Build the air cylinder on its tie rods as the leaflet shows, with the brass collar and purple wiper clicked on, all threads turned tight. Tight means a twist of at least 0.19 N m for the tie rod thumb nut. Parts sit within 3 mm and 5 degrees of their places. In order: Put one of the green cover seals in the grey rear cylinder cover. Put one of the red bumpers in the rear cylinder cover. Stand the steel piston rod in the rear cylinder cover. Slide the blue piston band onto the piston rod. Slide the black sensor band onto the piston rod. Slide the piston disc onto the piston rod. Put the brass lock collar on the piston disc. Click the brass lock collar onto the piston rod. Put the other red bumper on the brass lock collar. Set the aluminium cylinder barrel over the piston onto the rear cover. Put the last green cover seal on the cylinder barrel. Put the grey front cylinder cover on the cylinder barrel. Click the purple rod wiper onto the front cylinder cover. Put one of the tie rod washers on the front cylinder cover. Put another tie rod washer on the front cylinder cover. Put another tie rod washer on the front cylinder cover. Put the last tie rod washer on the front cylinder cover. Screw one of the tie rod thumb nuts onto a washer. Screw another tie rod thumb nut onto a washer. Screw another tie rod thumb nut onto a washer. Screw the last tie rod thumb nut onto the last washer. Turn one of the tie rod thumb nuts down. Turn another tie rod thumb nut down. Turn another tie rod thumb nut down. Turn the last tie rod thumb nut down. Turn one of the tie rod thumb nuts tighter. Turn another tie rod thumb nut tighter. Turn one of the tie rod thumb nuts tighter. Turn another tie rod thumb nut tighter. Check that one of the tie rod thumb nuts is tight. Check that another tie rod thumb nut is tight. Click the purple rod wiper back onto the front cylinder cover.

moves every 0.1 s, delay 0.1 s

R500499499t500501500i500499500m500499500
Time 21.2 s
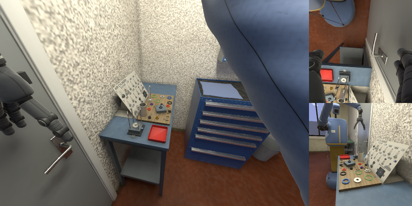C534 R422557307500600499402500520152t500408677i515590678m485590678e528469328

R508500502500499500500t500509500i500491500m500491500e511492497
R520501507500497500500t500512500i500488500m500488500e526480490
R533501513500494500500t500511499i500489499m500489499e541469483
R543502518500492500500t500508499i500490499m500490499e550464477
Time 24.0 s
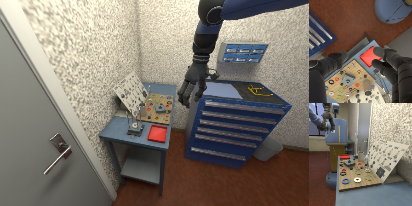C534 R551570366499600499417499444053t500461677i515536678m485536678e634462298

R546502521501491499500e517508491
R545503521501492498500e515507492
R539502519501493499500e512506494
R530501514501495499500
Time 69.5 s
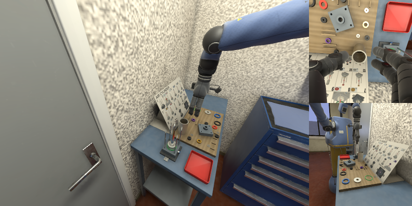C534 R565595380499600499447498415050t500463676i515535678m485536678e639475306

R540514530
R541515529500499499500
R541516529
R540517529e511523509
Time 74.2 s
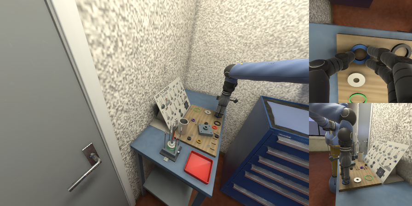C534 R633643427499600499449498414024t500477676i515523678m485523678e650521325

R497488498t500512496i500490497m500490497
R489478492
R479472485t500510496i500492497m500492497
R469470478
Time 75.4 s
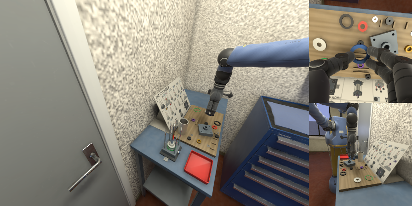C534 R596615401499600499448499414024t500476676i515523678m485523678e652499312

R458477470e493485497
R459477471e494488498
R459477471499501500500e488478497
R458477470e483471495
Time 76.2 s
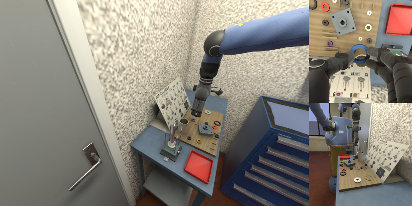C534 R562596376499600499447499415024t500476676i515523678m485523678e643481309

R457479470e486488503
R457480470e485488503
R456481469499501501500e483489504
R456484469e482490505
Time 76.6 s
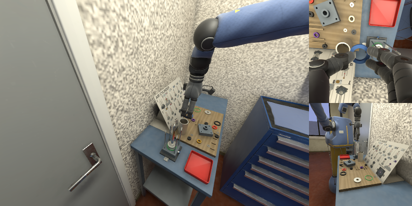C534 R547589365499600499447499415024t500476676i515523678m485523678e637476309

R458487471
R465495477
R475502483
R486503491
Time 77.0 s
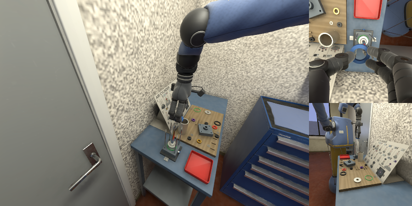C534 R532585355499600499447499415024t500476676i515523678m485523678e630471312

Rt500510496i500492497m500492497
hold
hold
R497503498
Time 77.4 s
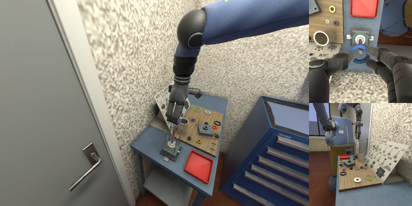C534 R530586353499600499447498415024t500476676i515523678m485523678e628472313

R495508498
R496512499
R497514499
R498514499e500507506
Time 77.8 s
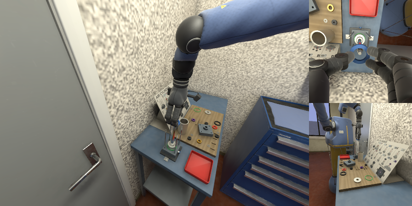C534 R529590353499600498447498415024t500476676i515523678m485523678e628474315

R499515499
R499521499
R499529499
R499534499
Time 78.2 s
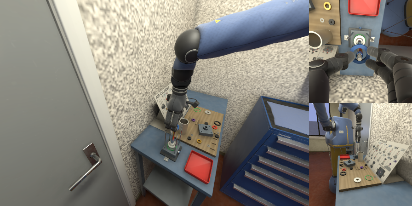C534 R529599353499600498447498415024t500476676i515523678m485523678e627477319

R499535499e499520515
R499535499t500512496i500491497m500491497
R498534498t500514495i500490497m500490497
R499529498t500515494i500488496m500488496
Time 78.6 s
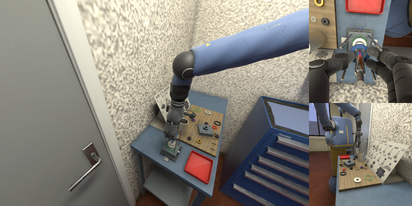C534 R529616353499600498447498415024t500476676i515523678m485523678e626488327

R499521499
R499511499
Rt500510496i500492497m500492497
hold
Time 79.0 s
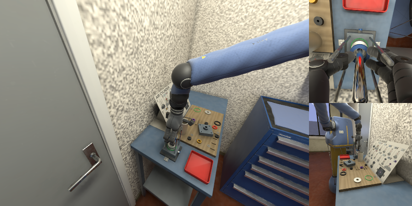C534 R529622353499600498447498415024t500476676i515523678m485523678e626492330

Rt500510497
hold
hold
R499499500
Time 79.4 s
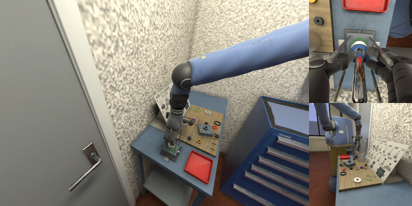C534 R529622353499600498447498415024t500476676i515523677m485522677e626492330

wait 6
Ri500493498m500493498
Rt500506498i500497499m500497499
Rt500498500i500504500m500504500
Rt500492501i500508501m500509501
Rt500490501i500509501m500509501
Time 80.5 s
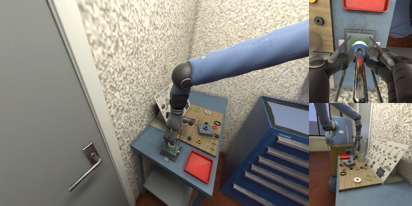C534 R529622353499600498447498415026t500476676i515524677m485524677e626492330

hold
Rt500497500i500503500
Rm500501500
hold
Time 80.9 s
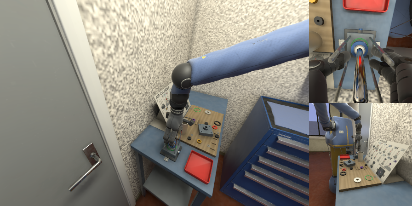C534 R529622353499600498447498415042t500467677i515532678m485532678e626492330

hold
R498485499e500490494
R498470499e501481487
R499455499e504474480
R499448499e505473477
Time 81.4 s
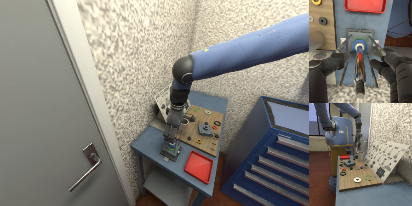C534 R529611353499600499447498415043t500467677i515532678m485532678e626485324

R499444499e504472476
R501445500500501499500e504474476
R511454506499506499500e509480476
R523466514499511500500t500497500i500503500m500503500
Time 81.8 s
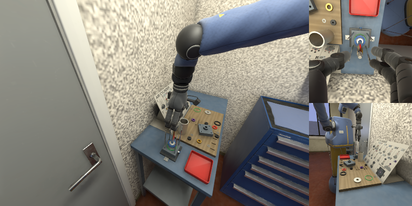C534 R529591353499600499446499416043t500467677i515532678m485532678e628475317

R536485521500515500500
R544502524500516499500i500502500e525509488
R545513525500516499500e518501486
R544516525500517499500e517502487
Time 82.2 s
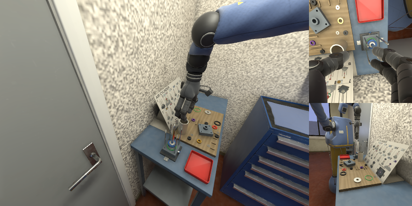C534 R545587362498600498429498430048t500464677i515534678m485534678e636475309

R543518524501517499500e520512492
R544520524501517499500e522520497
R545522525501516499500e522521498
R544523525501517500500e520522499
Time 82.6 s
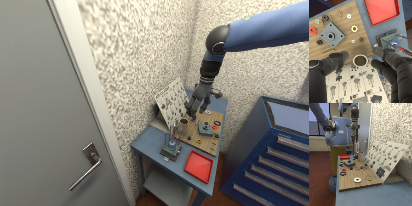C534 R567597374498600499412497452048t500464677i515534678m485535678e647480304

R543524524501517499500e518522500
R542523523501517499500e517523500
R542524523501516499500e516523501
R542525523501516499500e514523502
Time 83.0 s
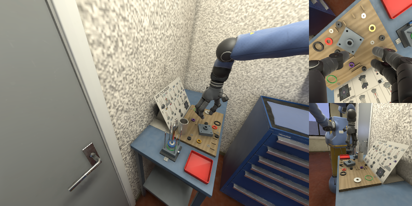C534 R585607385497600499403497475048t500464677i515534678m485535678e654489304

R543525523501517499500e516529504
R542525523501517499500e516531504
R542526523501517499500e513529505
R541527523501517499500e509525506
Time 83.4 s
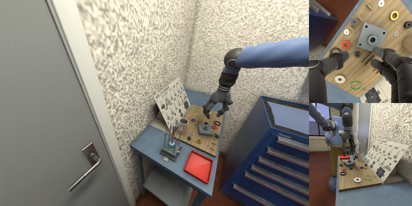C534 R604618395498600499400498499048t500464677i515534678m485535678e659500305

R540526523501516499500e507523506
R538526522501515499500e505523507
R531522518501513500500e504521507
R522517512501510499500
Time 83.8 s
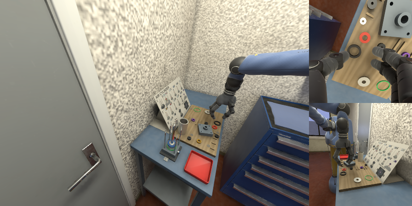C534 R620629404497600499402498521048t500464677i515534678m485535678e661508308

R511508506501505499500
R502502501
hold
hold
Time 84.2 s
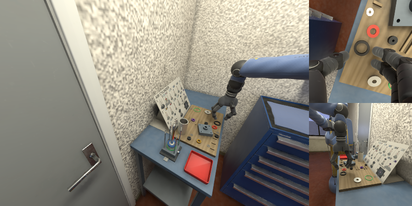C534 R623632405498600500403498526048t500464677i515534678m485535678e662510308

hold
hold
R498506499
R497514498
R497520498500501500500
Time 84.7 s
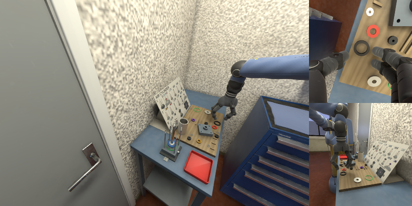C534 R623633405498600500403498525048t500464677i515534678m485535678e662511308

R498520499
R499515499
R499509499
R498503499
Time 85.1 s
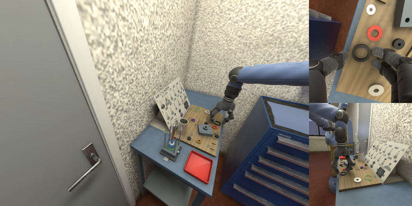C534 R623642405498600500404498526048t500464677i515534678m485535678e662516310

hold
hold
Rt500505500i500495500m500495500
Rt500512500i500488500m500487500
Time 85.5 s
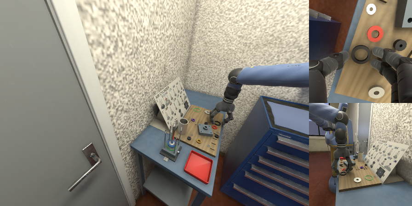C534 R623643405498600500404498526046t500465677i515534678m485534678e663517310

Rt500512500i500488500m500487500
Rt500513500i500487500m500487500
Rt500503499i500498499m500497499
Rt500504498i500497498m500496498
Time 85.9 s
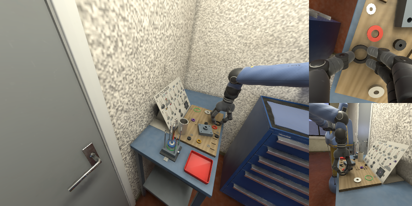C534 R623642405498600500404498526022t500478677i515522679m485522679e663517310

Rt500503498i500497498m500496498
Rt500504498m500496498
Rt500505498i500496498m500495498
Rt500506498i500495498m500494498
hold
Rt500507497i500494498m500493497
hold
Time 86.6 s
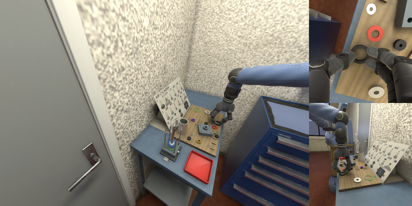C534 R623643405498600500404498526022t500478676i515522677m485523678e663517310

R499498499t500509497i500493498m500492497e498499502
R499493499
R497487498501499500500t500510496i500492497m500491497
R488477493501495500500
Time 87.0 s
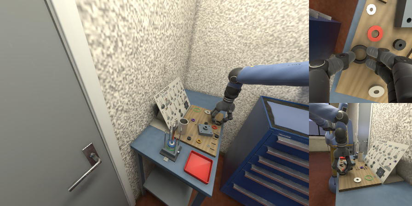C534 R623641405498600500403498526022t500478676i515522677m485522678e662515310

R477470487500491500500t500512496i500491497m500490497
R466466481499487499500
R459469477499484499500t500514495i500490497m500488496e492479498
R456470477500483500500e491478498
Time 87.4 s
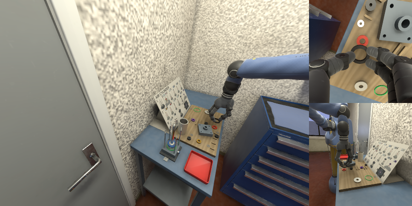C534 R612630399499600501401499511022t500478676i515522677m485522678e662509307

R456471476499483500500i500489496e491480498
R457471475499483500500e490481499
R457471475499483500500e489481500
R456471476499483501500e488481501
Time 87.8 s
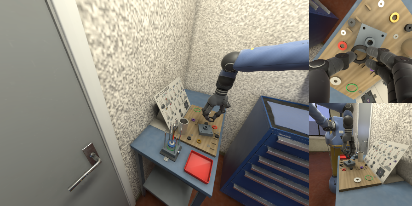C534 R592616388499600501401499483022t500478676i515522677m485522678e657497306

R455472476499483501500e487482502
R455473475499483500500e486482502
R454473475499483500500e483481503
R455473475499483500500e483481503
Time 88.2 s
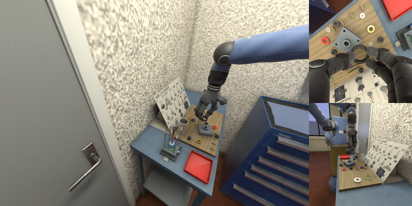C534 R574605378499600500409499459022t500478676i515522677m485522678e650487306

R454473475499483501500e482481503
R454474475499484501500
R454475475499483500500
R454475475499483500500
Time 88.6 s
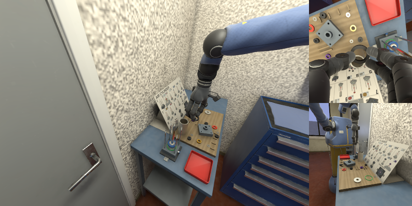C534 R558596369499600500419499441022t500478676i515522677m485522678e644481307

R453476475499483500500e476481504
R453479474499484501500e475482504
R455482475499484501500
R463492479499486501500
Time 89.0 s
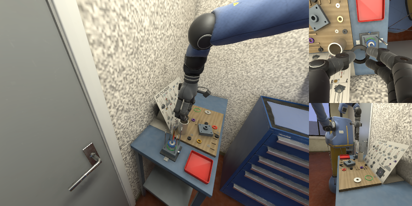C534 R539586359499600499436499423022t500478676i515522677m485522678e633471308

R473501486499490500500
R485503493
hold
R499499498500500501500
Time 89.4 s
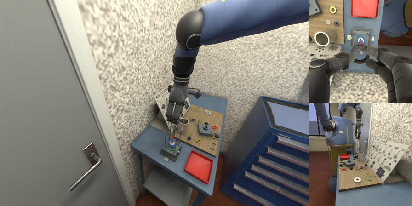C534 R530586354500600499446499416022t500478676i515522677m485522678e626469312

hold
R498499499
R496503499
R496508498500499500500
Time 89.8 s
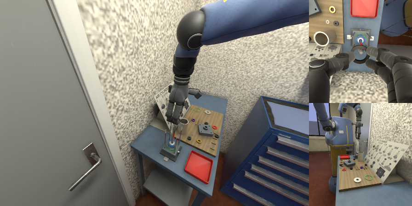C534 R529587354499600499446498416022t500478676i515522677m485522678e626470312

R497511498
R498513498
R499514499e502507506
R499515499e501508506
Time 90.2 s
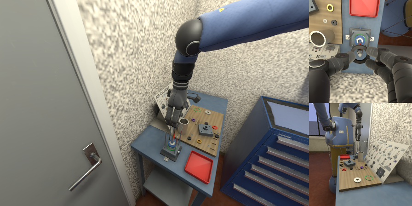C534 R529593353499600499447498415022t500478676i515522677m485522678e626472315

R498521499e502513510
R498529499e502519515
R499534500e501521517
R499536500e501522517
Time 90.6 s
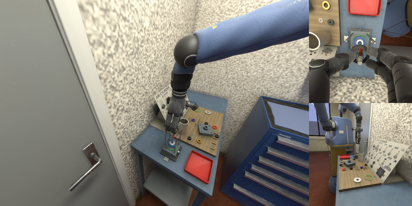C534 R529605353499600498447498416022t500478676i515522677m485522678e625479321

R499535499e500522516
R498533499e500522516
R499528499e501520513
R499521499e502515509
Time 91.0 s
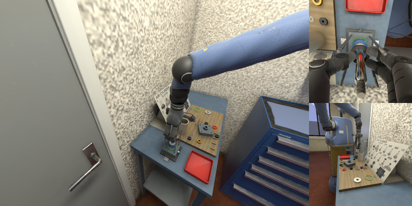C534 R529618353499600498447498415022t500478676i515522677m485522678e624485326

R499510499
hold
hold
R498499499
